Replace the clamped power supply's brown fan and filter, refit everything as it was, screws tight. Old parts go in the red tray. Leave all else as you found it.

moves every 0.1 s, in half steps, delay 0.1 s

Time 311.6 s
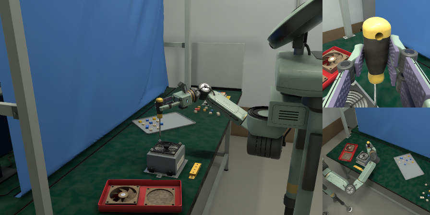C518 R498608583413516453452500588031e617638565

R500510500
R502510499
R500510500
R500508500
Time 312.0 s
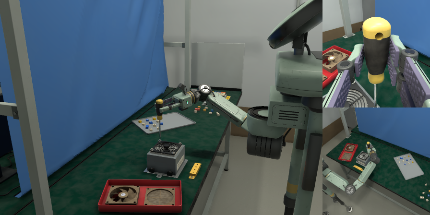C518 R498610583413516453452500588032e617640565

R500508500
R500508500
R501510502
R500500500
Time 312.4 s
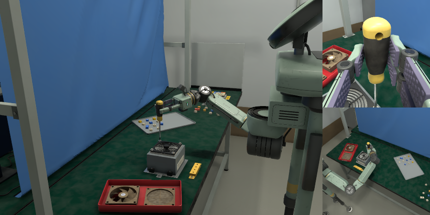C518 R498611583413515453452500588032e617641564

hold
hold
hold
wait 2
R501502502504500492500
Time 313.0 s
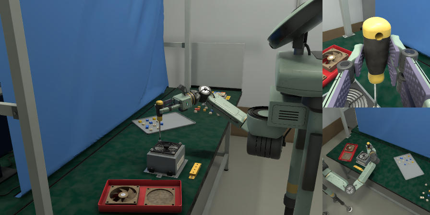C518 R498611583413516453452500588032e617641564

R500502500508500485500
R498502501513500477506
R498502501517500469500
R499502503518502466500
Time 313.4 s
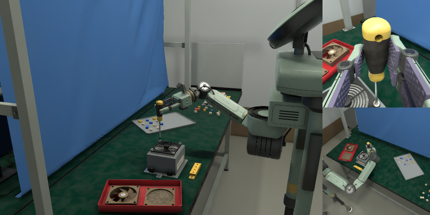C518 R498611583416530454452501588032e617630568

R499502503521502468500
R498502501520500466500
R498500501520500466500
R498500501523500467500
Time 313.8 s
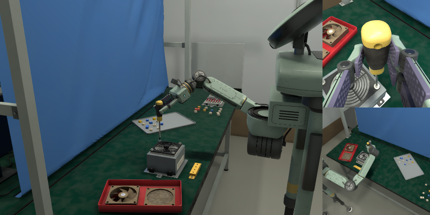C518 R497610583427555459452502588032e615612571

R499500503523500467500
R499500503520500466500
R498500501521500468507
R498500501523500467500
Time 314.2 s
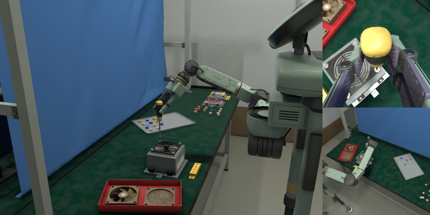C518 R497610583444576468452502588031e609596572

R498500501521500468500
R496500501521500468500
R498500501521500468500
R497500499521500468500
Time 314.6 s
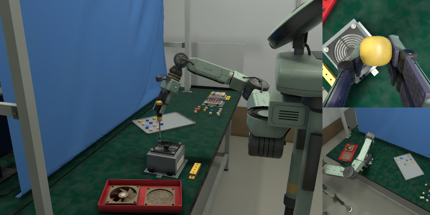C518 R497610583464591480452501588031e599582571

R497500499520500466500
R496502499520500466500
R497502499518500466500
R498504501515502474500
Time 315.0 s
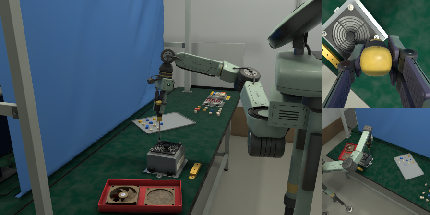C518 R496609582488599493452500588031e587571567

R498504501513500481500
R500504500507500489500
hold
hold
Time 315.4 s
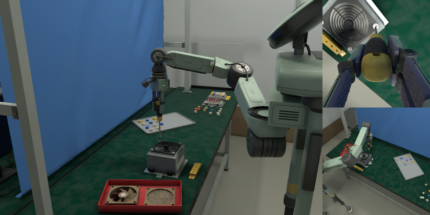C518 R496609582500600500453500588031e583568566

R500504500500500500490
R498504501500508500500
R498504501500548500500e494502502
R498504501500590500500e500500500
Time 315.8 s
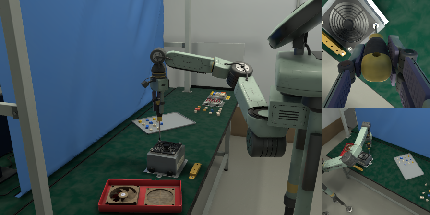C518 R496609582500600500459500591030e582568566

R500504500500610500500e500500500
R500504500501616502500e501502502
R500504500501616502500
R500504500501616502500e503504503
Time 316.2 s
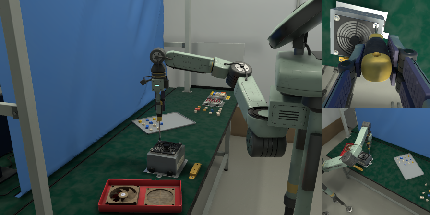C518 R496609582500600500537500593030e582567565

R500504500501618502500
R498504501500616500500e501506502
R498504501502616499500e500502500
R498504501502614499500e501502502
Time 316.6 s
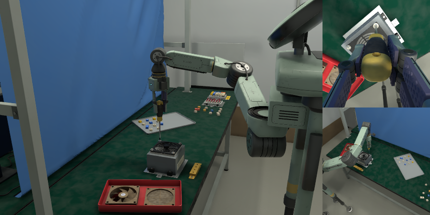C518 R496609582500600499594500533030e582568566

R500504500502618499500e503500501
R500504500502616499500e504498499
R500504500502616499500e504504501
R500504500502618499500
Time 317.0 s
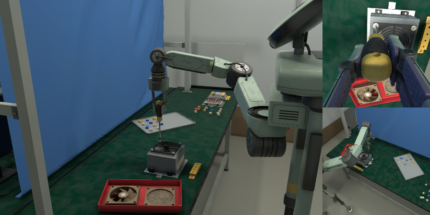C518 R496609582500600499586500450030e582568566

R501504502500616500500
R501504502500608500500e503482491
R500504500501570497500
R500504500501526497500e498502501
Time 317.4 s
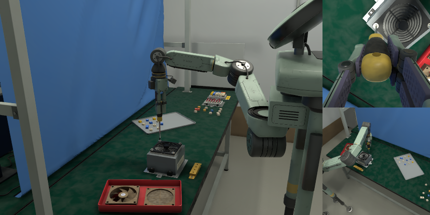C518 R496609582499600499524500403030e583565564

hold
hold
R500496500
R500492500502492499500
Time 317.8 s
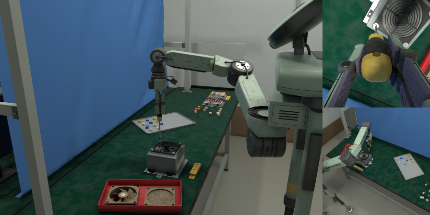C518 R496609582499600499519500402030e583566564

R499490498502450499500
R499494498500406500500
R500500500500384500500
R502500499500378500500
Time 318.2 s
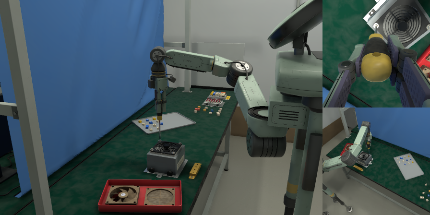C518 R496608582500600500561500421030e582569566

R502500499500382500500
R500500500500382500500
R500500500500378500500
R501500502500382500500
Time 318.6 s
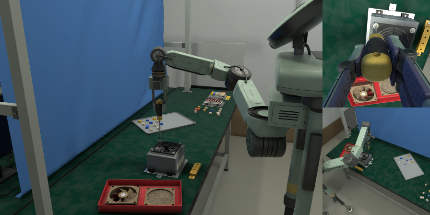C518 R496608582500600500600500499030e581574568

R501500502500382500500
R501500502500382500500e496502501
R500500500502380499500
R500498500502382499500e498504501
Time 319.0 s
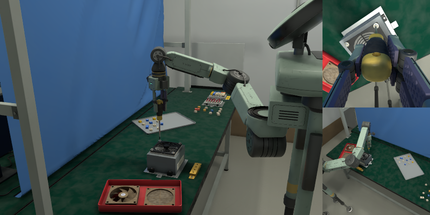C518 R496608582500600500565500576030e580577569

R498500501500380500500e499496498
R499498503500382500500
R501498502500378500500e498500501
R500500500500380500500e500498500
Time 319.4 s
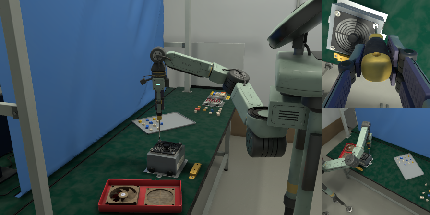C518 R496608582500600500482500598030e580577569

R498500501500380500500
R498500501500378500500e496506501
R498500501500380500500e501494497
R499498498500380500500
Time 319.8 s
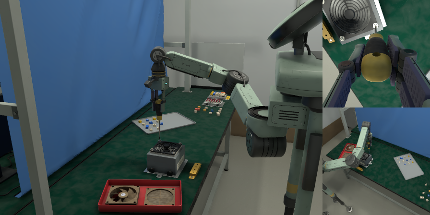C518 R495608582500600500412500548030e580577569

R499498498500378500500e500500500
R499500498500390500500e503492497
R500500500502430499500
R500500500502474499500
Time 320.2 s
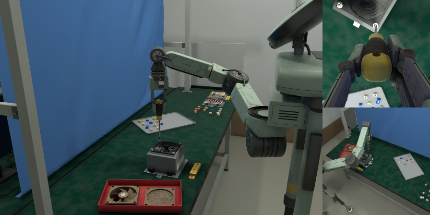C518 R495608582500600500405500468030e580576569

R500500500
hold
hold
R502506499
R501512497500508500500
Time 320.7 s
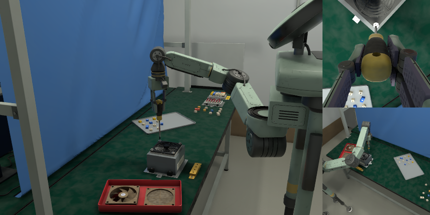C518 R495608582500600500407500464030e580577569

R500510500498548501500
R500504500498592501500
R500502500497616499500
R500502500499620498500
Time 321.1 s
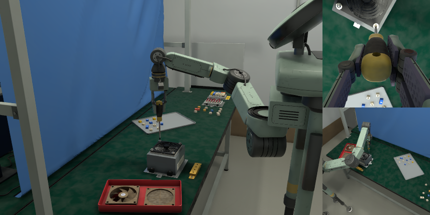C518 R496609582500600500400500509030e581574568

R502502499500618500500e508468487
R502502499500620500500
R502502499500620500500
R500502500500620500500e501494497
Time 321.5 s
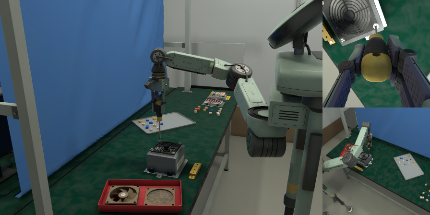C518 R496609582500600500443500582030e583568566

R502504499500622500500
R500504500500618500500e499506503
R500504500500618500500
R500502500497620499500e499506503
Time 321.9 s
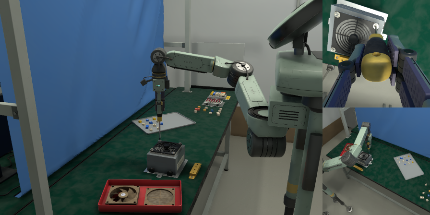C518 R496609582500600501529500596030e583567565

R502504499500620500500e501502502
R499504498500620500500e499508504
R499504498500620500500e498502501
R500502500499620498500e498502501
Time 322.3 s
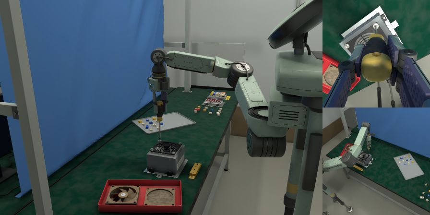C518 R496609582500600501593500537030e583568566

R500502500498618501500e498502501
R500504500498620501500e497496499
R498502501499620498500e498504501
R498502501499620498500
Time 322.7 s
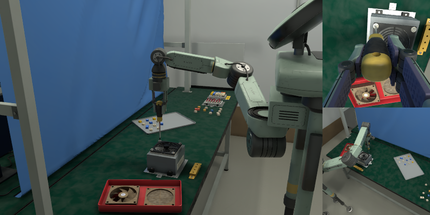C518 R496609581499600500588501453030e583568566

R498504501499622498500
R500504500500610500500e501484491
R500504500500568500500
R500502500499526498500
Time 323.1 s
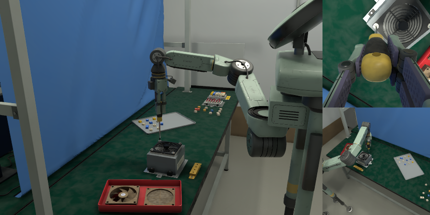C518 R496609581500600501525501403030e583565564

hold
hold
R500496500497500499500
R500492500497492499500
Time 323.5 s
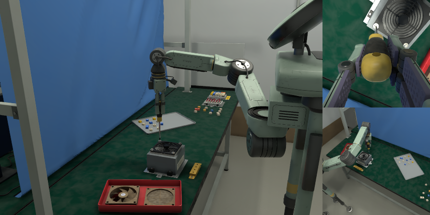C518 R495609581500600501520501402030e583565564

R502490499500450500500
R502494499500406500500
R503498501500384500500
R500500500500382500500e495534516
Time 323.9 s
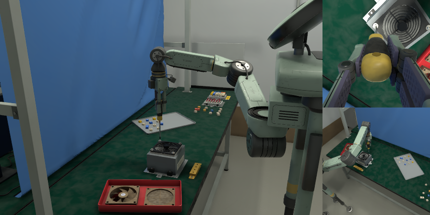C518 R496608581500600500562500422030e582568566

R500500500500382500500
R500500500500378500500
R500500500500382500500
R500500500500382500500
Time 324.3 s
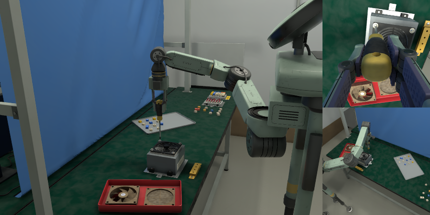C518 R496608582500600500600500499030e581575569

R503500501500382500500
R501500502500384500500e504504501
R501500502500380500500
R500498500500380500500
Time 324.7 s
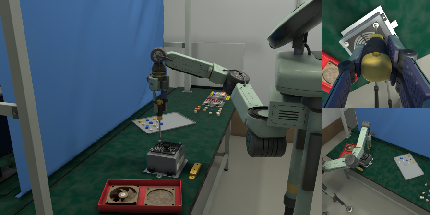C518 R496608582500600500565500576030e580577569

R498500501500380500500e501494497
R499500503500380500500
R501498502500380500500e498502501
R500500500500380500500e502496499
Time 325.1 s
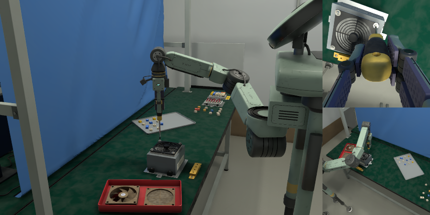C518 R496608582500600500482500598030e580578570

R498500501500380500500
R500498500500380500500e498502501
R497500499500380500500e501494497
R497498499500380500500
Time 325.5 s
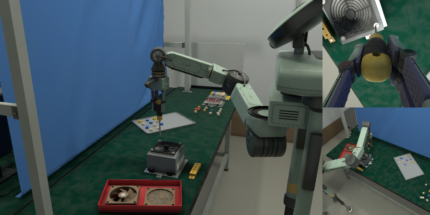C518 R496608582500600500412500548030e580577569

R499498498500378500500e500502500
R500502500500390500500e503494497
R500506500500428500500
R500510500500482500500
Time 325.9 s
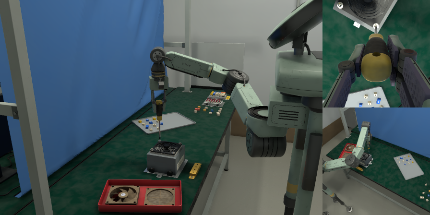C518 R495609582500600500405500468030e580577569

R500508500500546500500
R500504500500594500500
R501502502500614500500
R503504501498618501500
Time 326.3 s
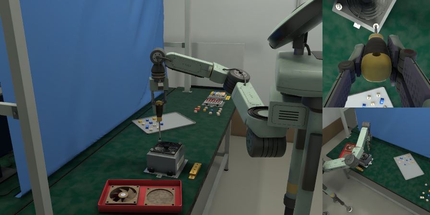C518 R495610582500600500400500509030e581574568

R503504501500622500500
R500502500499618498500
R500504500499622498500
R502504499500620500500
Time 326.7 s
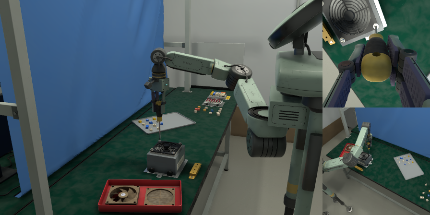C518 R496610582500600500445500583030e582569566

R501504497500618500500e503500501
R501504497499620498500
R500504500499618498500e497508503
R502504499500620500500
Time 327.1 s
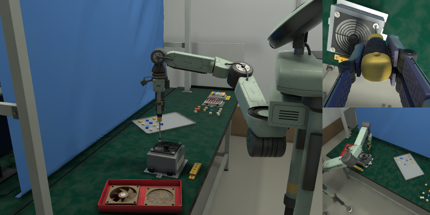C518 R496610582500600500529500596030e583568566

R500504500500620500500e499506503
R499504498499622498500e501506502
R499504498499622498500e496502501
R499504498500622500500e500500500
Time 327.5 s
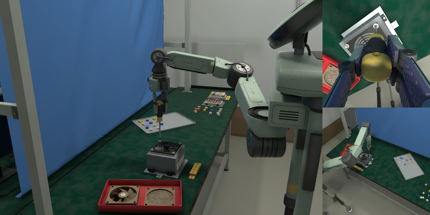C518 R496610582500600501593500537030e583568566

R500504500498618501500e499496498
R498504501497620499500e497500499
R498504501497620499500e495508504
R499504498499620498500
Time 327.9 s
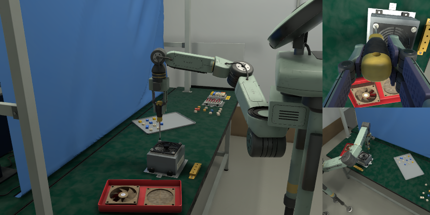C518 R496610582500600500588500452030e583568566

R500504500500620500500
R500504500500610500500e500486494
R498504501497572499500
R498504501499526498500
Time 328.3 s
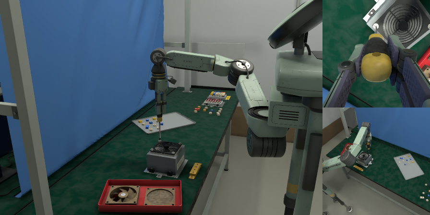C518 R496610581500600500524501403030e583565564

hold
R502504499500500500500
hold
R500502500
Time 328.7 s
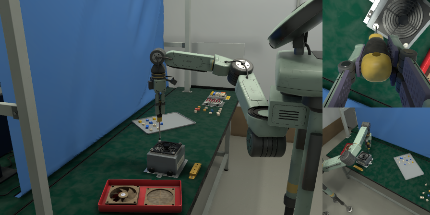C518 R496610581500600500519501402030e583565564

R500496500
R500490500499492498500
R500490500499450498500
R499496498500404500500
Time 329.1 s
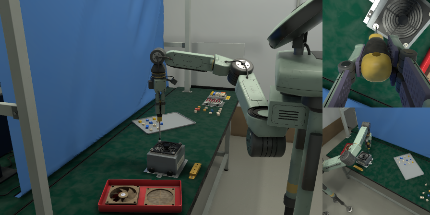C518 R496608582500600500525500403030e582565564

R500500500500382500500
R503500501500382500500e497534516
R502498499500382500500
R502500499500382500500
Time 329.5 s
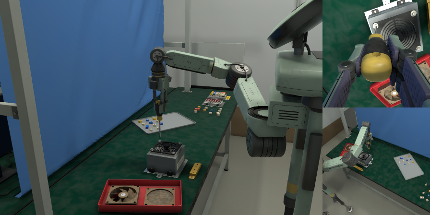C518 R496608582500600500590500456030e582572568

R500500500500380500500
R501500502500382500500
R501500502500380500500
R501500502500382500500e500502500
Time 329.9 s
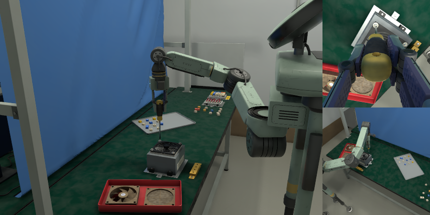C518 R496608582500600500591500541030e580577569

R500500500500380500500
R500498500500382500500e498502501
R498500501500380500500e501492497
R499498503500378500500
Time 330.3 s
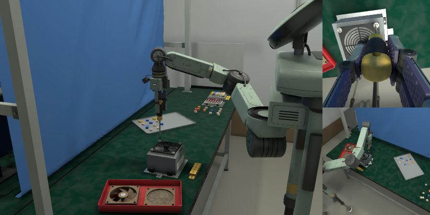C518 R496608582500600500527500596030e580576569

R501498502500378500500e498502501
R500500500500382500500e502498499
R500500500500382500500
R498500501500378500500e500500500
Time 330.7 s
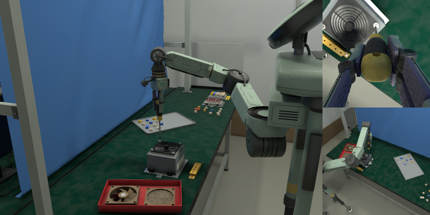C518 R496608582500600500442500581030e580577570

R498500501500378500500e501494497
R499498498500380500500
R499500498500382500500e498506501
R498502501500390500500e501494497
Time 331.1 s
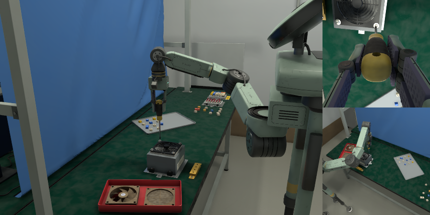C518 R496608582500600500400500506030e580577570

R500506500500428500500
R500510500500484500500
R500508500500546500500
R500502500500594500500
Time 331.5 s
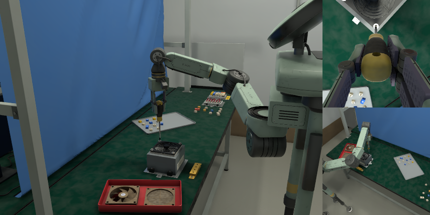C518 R495610582500600500405500469030e580577569

R500502500500616500500
R503502501500620500500
R503504501500620500500e506484494
R502504499500620500500
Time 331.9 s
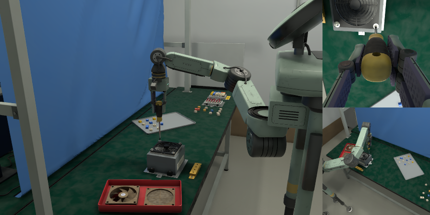C518 R496610582499600500414499551030e582572568

R500504500499620498500
R500504500499620498500
R502504499499620498500e501494497
R502504499500620500500
